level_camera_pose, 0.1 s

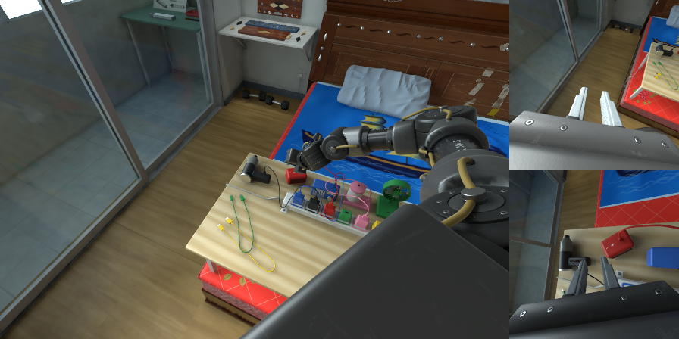R 145 679 643, -20 79 58, 95 31 -10, 25. L -568 454 162, -2 62 79, 97 19 -13, 25. Base. Head -35 48. Camera 1601, 0 74 67, 100 0 0
R536670411480579558595531490025 L358613291498562579597519487025 B500500500 E500500

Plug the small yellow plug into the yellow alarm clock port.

R527670405472585544584544468025
